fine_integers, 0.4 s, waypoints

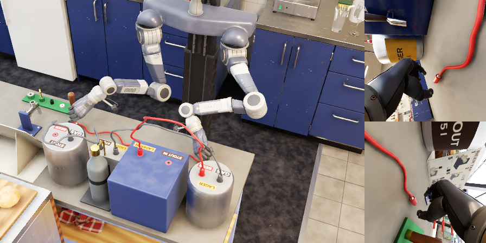R 458 -449 49, -2 -72 -70, 100 -3 0, 29, tips 15 16 125, 15 77 126, 6 43 74, -10 40 66, -21 39 59. L 465 248 47, -9 71 -70, -99 -13 0, 29, tips 15 -16 124, 15 -77 125, 6 -44 74, -10 -40 66, -21 -39 60. Base. Camera 1795 556 1488, -70 -24 -67, -35 94 3
45776,-44927,4917,17821,17241,-7556,2868,1541,1635,12463,1510,7678,12590,607,4328,7409,-1008,4044,6577,-2123,3882,5917,46480,24783,4706,-18729,16519,7968,2887,1501,-1638,12417,1495,-7682,12538,636,-4370,7398,-965,-4032,6586,-2116,-3906,5954,0,0,0

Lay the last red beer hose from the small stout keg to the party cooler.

45708,-44945,1841,17647,17379,-7493,1807,1549,2265,12463,1518,6685,12594,605,4330,7420,-1015,4047,6548,-2095,3887,5928,46414,24301,1864,-18052,17022,7603,2038,1509,-2168,12418,1501,-6928,12540,635,-4376,7363,-971,-4039,6550,-2138,-3952,5921,0,-5,1
